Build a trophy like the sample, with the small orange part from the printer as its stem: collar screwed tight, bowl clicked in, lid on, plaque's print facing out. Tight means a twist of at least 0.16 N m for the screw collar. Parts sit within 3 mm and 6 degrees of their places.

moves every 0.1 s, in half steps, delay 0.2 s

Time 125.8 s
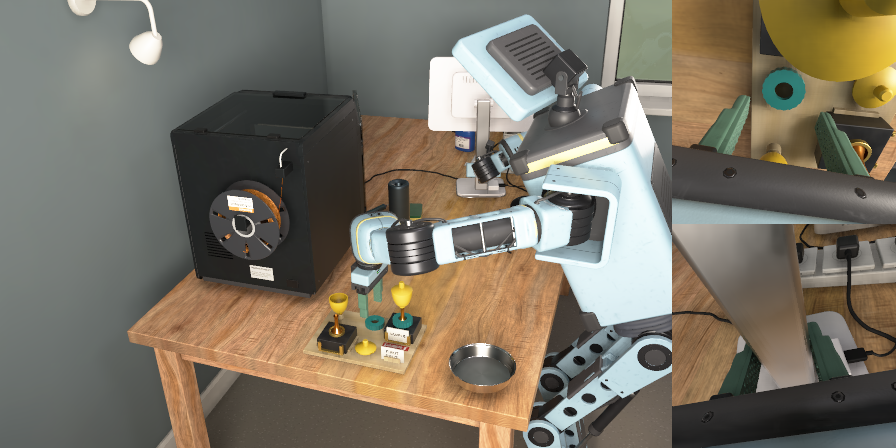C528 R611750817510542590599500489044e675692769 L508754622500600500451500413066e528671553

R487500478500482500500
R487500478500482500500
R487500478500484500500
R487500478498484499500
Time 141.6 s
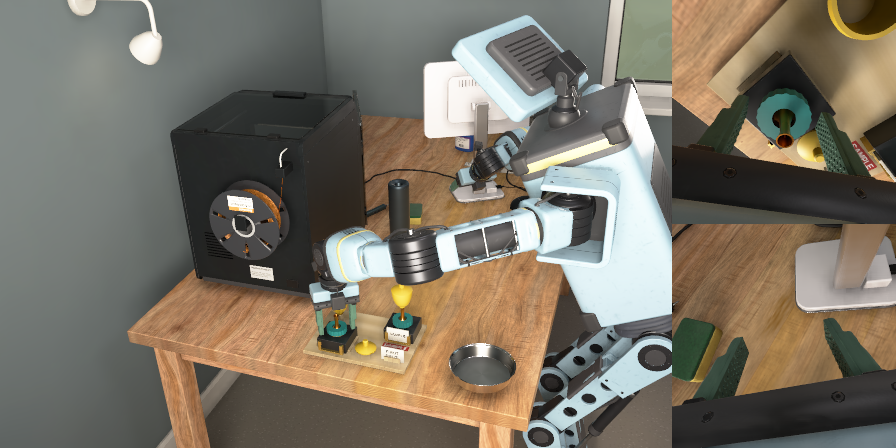C528 R589743773478567571596500529076e669693770 L486758606500600500596500528068e530674549

hold
L500500500500500500460
L500500500500500500460
L500500500500500500460
L500500500500500500460
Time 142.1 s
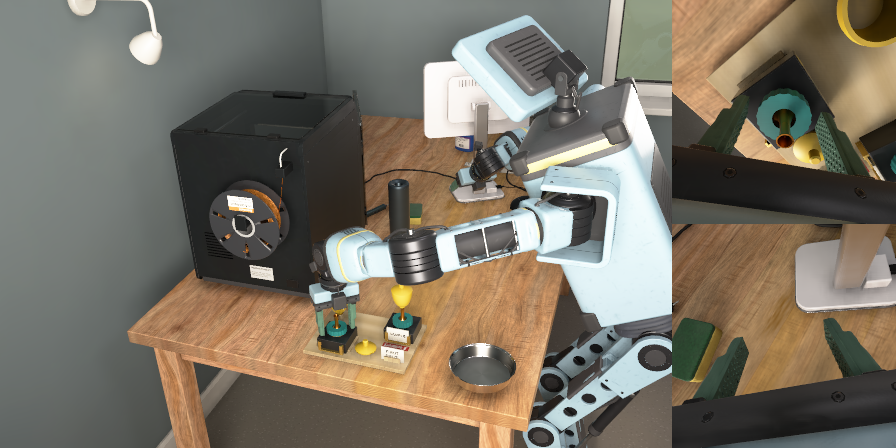C528 R589743773478567571596500529076e669693770 L486758606500600500595500531060e530674549

L500500500500500500490
L500500500501500498490
L500502500500510500490
L500504500500524500500e499496504
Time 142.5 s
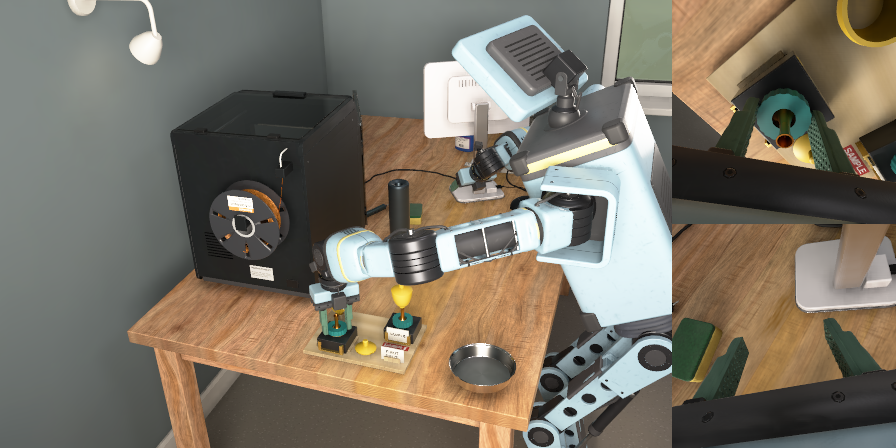C528 R589743773478567571596500529076e669693770 L486758606500600500595500531049e530674549

L500506500500550500500
L500506500500582500500
L500506500500600500500
L500506500499608502500
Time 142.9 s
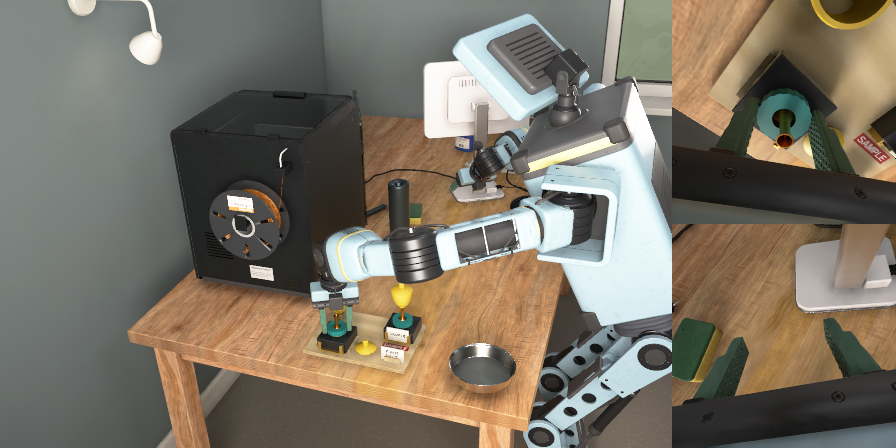C528 R590743773478567571596500529076e669693770 L486758606500600500600500503049e530673550

L500506500499608502500e498500503
L500506500499608502500
L500506500499608502500
L500506500499608502500
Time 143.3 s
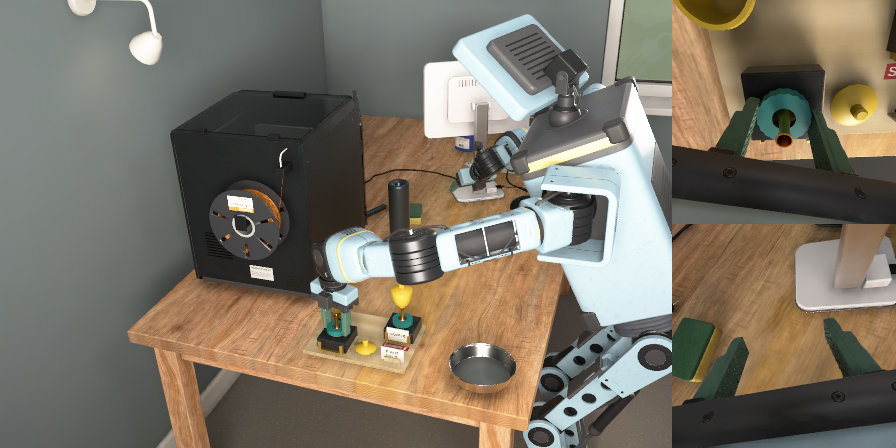C528 R590743773478567571596500529076e669693770 L486758606500600500571500430049e530674550

L500506500499608502500
L500506500499608502500e499500502
L500504500499610502500
L500504500499610502500
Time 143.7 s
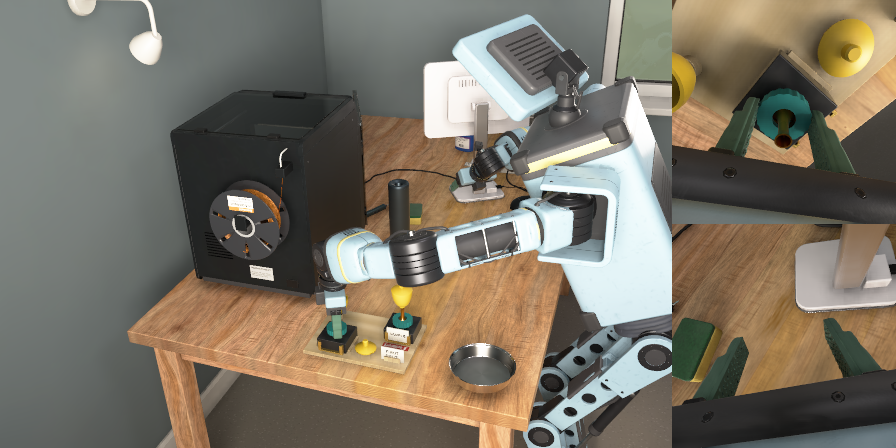C528 R590743773478567571596500529076e669693770 L486758606500600500497500400049e530675549

L500504500497608500500
L500504500497608500500
L500504500499608502500e499498502
L500504500499608502500
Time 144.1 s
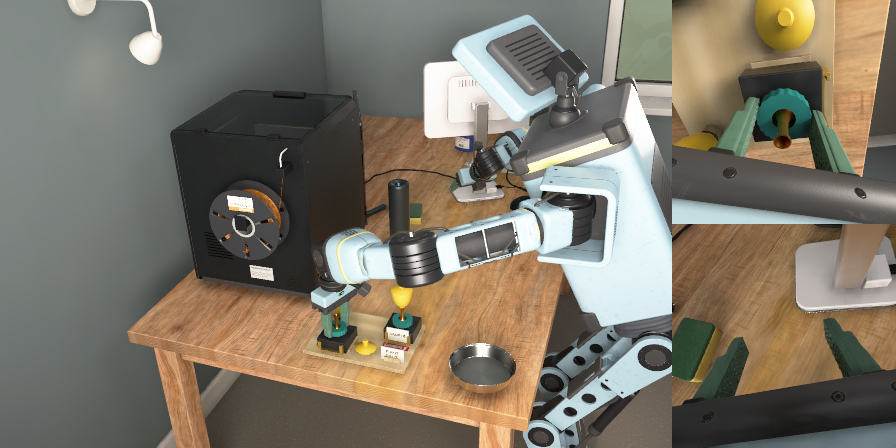C528 R590743773478567571596500529076e669693770 L486758606501600500425501434049e530675549

L500504500498608503500
L500504500498610503500
L500504500500610503500e500498500
L499504502500608503500
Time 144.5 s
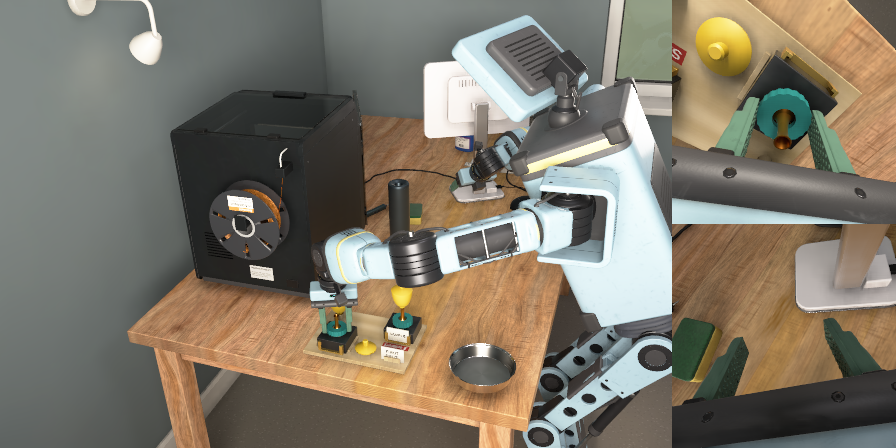C528 R589743773478567571596500529076e669693770 L486758606501600500401501510049e530675549

L499504502500608503500
L499504502500608503500
L499504502500608503500
L499504502502610501500e501498498
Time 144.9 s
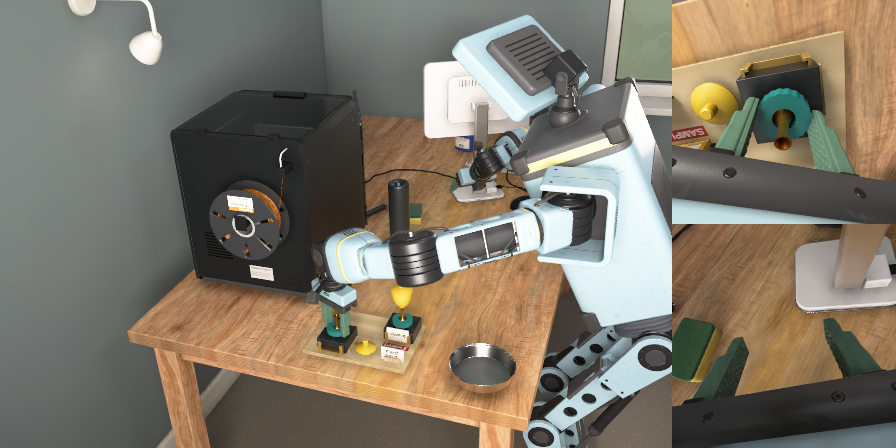C528 R590743773478567571596500529076e669693770 L486758606501600499440501580049e530675550

L499504502502608501500
L499504502502608501500
L500504500502602501500
L500504500502592501500
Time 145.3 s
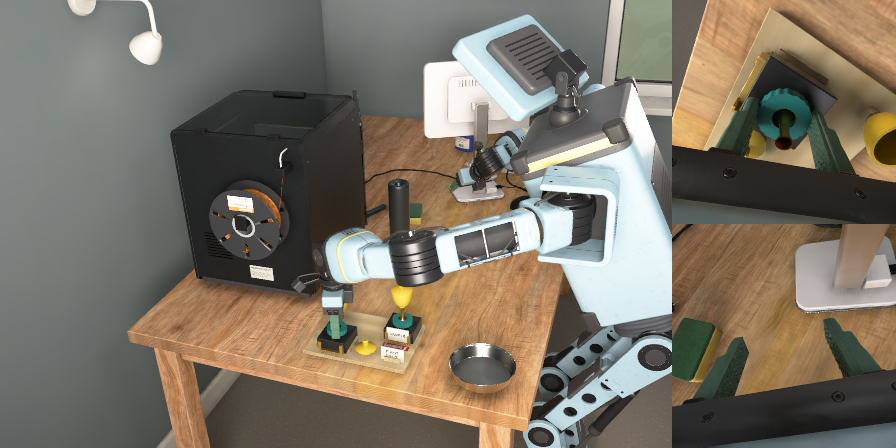C528 R590743773478567571596500529076e669693770 L486758606500600499518501598049e530675550

L500504500502564501500
L500504500500530500500
hold
hold
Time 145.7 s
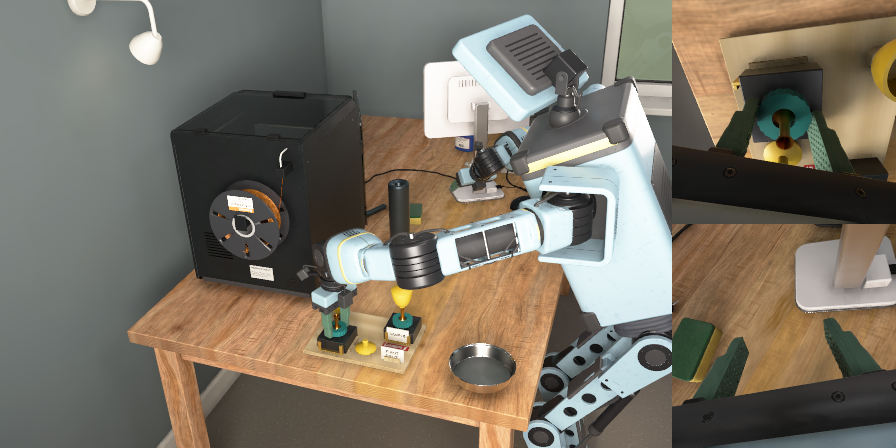C528 R590743773478567571596500529076e669693770 L486758606500600500569500573049e530676549

L500502500501500498514
L500502500501500498513
hold
hold
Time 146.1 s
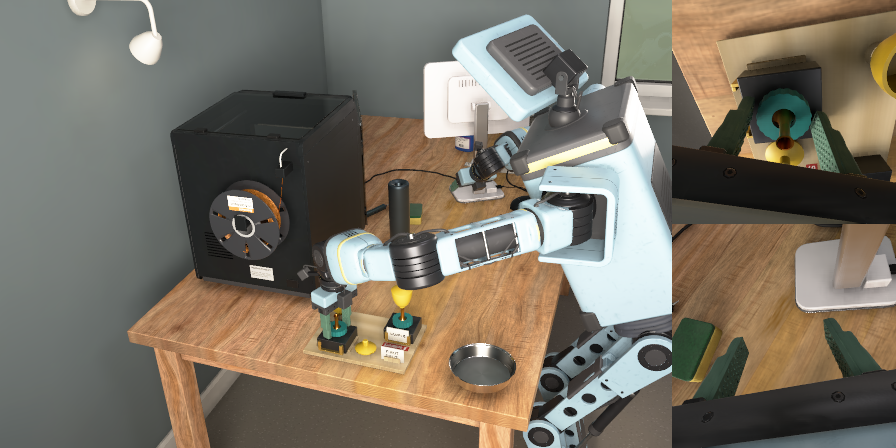C528 R589743773478567571596500529076e669693770 L486758606501600500570500572063e530676549

L500500500500496500500
L500500500500484500500e499492502
L500498500500466500500
L499496502500434500500
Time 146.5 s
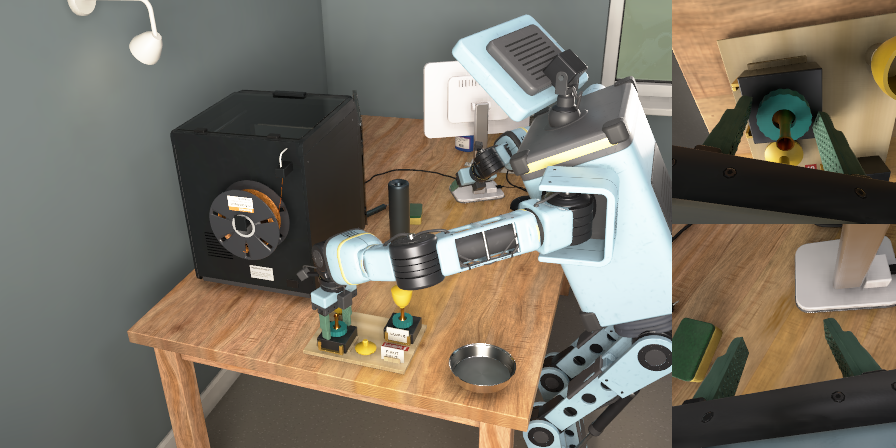C528 R589743773478567571596500529076e669693770 L486758606501600500568500574062e530676549

L500498500500406500500
L500500500500396500500
L500502500501394498500
L500502500501392498500e501496498
